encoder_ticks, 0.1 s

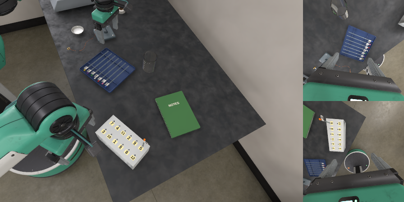R joints 103 20 -88 90 -78 97 -109, 586 -27 296, 0 0 -100, 0 -100 0, 110. L joints 108 87 -97 128 98 -97 40, 405 419 231, 1 -2 -100, -3 -100 2, 93. Torso joints 615. Camera 779 -84 807, -12 45 -88, 90 42 10
3215,2276,1050,3071,1159,3146,805,110,3280,3034,942,3502,3159,946,2499,93,615

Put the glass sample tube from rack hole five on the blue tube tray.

3215,2276,1049,3070,1158,3146,804,110,3254,2997,941,3478,3158,1033,2425,85,615
